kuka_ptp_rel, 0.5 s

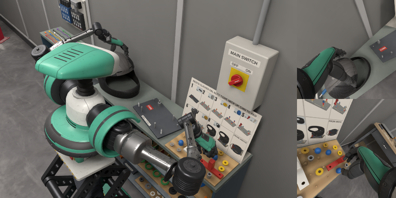R joints 81 80 -86 127 45 -93 109, 431 -360 118, 0 1 -100, 52 -85 -1, 29, tips 15 25 124, 24 69 125, 6 69 125, -10 41 66, -22 39 60. L joints 93 91 -65 115 89 -73 15, 464 379 311, -1 1 -100, -99 16 1, 96, tips 15 12 123, 21 -106 124, 4 -106 125, -13 -107 122, -28 -104 102. Torso joints 233. Base. Camera -300 -809 1095, 50 60 -62, 76 -65 0

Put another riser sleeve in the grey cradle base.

R: PTP_REL {A1 -6.10, A2 2.46, A3 -2.45, A4 -5.52, A5 -2.89, A6 5.17, A7 6.90}
R: GRIP(28.9)
L: PTP_REL {A1 0.00, A2 0.06, A3 0.00, A4 0.02, A5 0.03, A6 0.02, A7 -0.03}
